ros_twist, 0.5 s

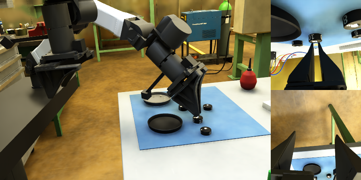R 272 -29 113, 6 0 -100, 6 100 0, 75. L 617 -18 27, 65 -37 -67, 50 87 0, 9. Camera 522 -579 312, -9 93 -36, 99 7 -7

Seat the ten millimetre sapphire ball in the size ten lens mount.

right_twist: {linear: {x: 0.000, y: 0.000, z: 0.000}, angular: {x: 0.00, y: 0.00, z: 0.00}}
right_gripper: {position: 0.075}
left_twist: {linear: {x: 0.000, y: 0.000, z: -0.004}, angular: {x: 0.00, y: 0.00, z: 0.00}}
left_gripper: {position: 0.024}
